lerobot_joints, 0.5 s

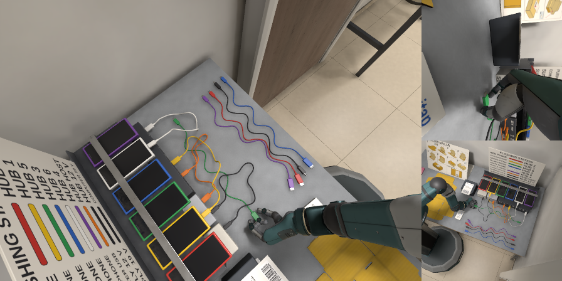R joints -58 74 108 -55 -55, 358 436 13, 64 9 -76, -15 99 0, 14, tips 15 26 124, 15 66 125, 6 44 74. Torso joints 815. Base. Camera 433 504 719, 27 -16 -95, -63 -77 -5
{"j1.pos": -57.7, "j2.pos": 73.7, "j3.pos": 108.2, "j4.pos": -54.5, "j5.pos": -54.8, "grip.pos": 14, "thumb_x.pos": 14.6, "thumb_y.pos": 26.4, "thumb_z.pos": 124.5, "index_x.pos": 15.3, "index_y.pos": 66.4, "index_z.pos": 125.3, "middle_x.pos": 6.2, "middle_y.pos": 43.7, "middle_z.pos": 74.4, "t1.pos": 814.6, "forward.pos": 0.0, "left.pos": 0.0, "turn_left.pos": 0.0}

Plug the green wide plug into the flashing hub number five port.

{"j1.pos": -57.6, "j2.pos": 74.1, "j3.pos": 107.8, "j4.pos": -54.4, "j5.pos": -54.8, "grip.pos": 0, "thumb_x.pos": 15.0, "thumb_y.pos": 34.7, "thumb_z.pos": 124.7, "index_x.pos": 15.8, "index_y.pos": 59.7, "index_z.pos": 125.6, "middle_x.pos": 6.7, "middle_y.pos": 43.5, "middle_z.pos": 74.3, "t1.pos": 814.4, "forward.pos": 0.0, "left.pos": 0.0, "turn_left.pos": 0.0}
